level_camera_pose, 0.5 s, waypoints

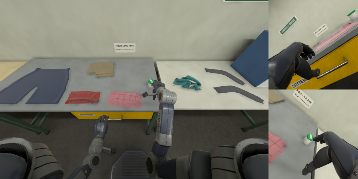R 141 517 419, 0 95 31, 1 -31 95, 96, tips 15 -12 123, 21 101 126, 4 106 125, -13 107 122, -28 105 102. L -201 648 239, 0 71 71, -1 71 -71, 44, tips 15 -17 124, 21 -77 125, 4 -77 125, -13 -77 122, -28 -79 110. Base. Head 0 50. Camera 1492, 0 76 64, 100 0 0
R535629355500595531501469595096t500500500i500500500m500500500r500500500l500500500 L450662310500571571499571429044t500500500i500500500m500500500r500500500l500500500 B500500500 E500500

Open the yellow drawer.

R533629355500595531500469595096i500505498 L448663310500572570500570428044t500499500r500501500l500501500 B500484500
